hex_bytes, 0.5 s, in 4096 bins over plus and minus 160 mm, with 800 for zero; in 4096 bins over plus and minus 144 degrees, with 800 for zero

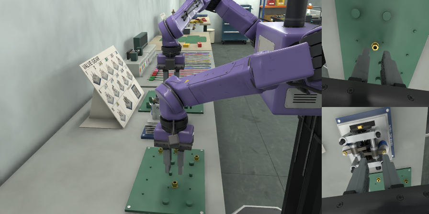R 30 323 949, 0 100 0, 99 0 -14, 27. L 24 432 599, 0 100 0, -97 0 24, 24. Base. Camera 496, -1 39 92, 100 3 0

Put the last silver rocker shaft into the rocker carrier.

DA183290E8018037F9B67800800800800800800BE4800800800
